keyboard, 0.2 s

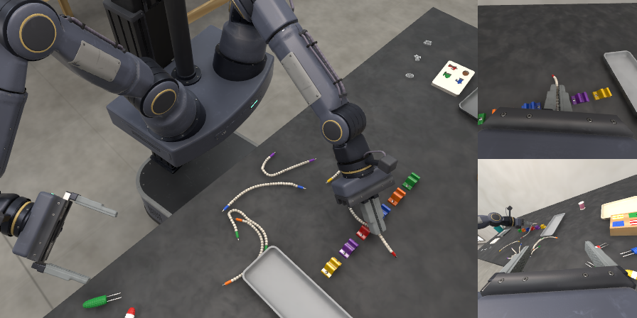R -257 662 273, 93 27 -25, -34 35 -87, 110. L 273 743 345, 35 68 -65, -88 0 -48, 5. Camera 793, -1 82 57, 100 1 0

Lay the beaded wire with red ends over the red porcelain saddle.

L> d9 f14 s9 q1 x5
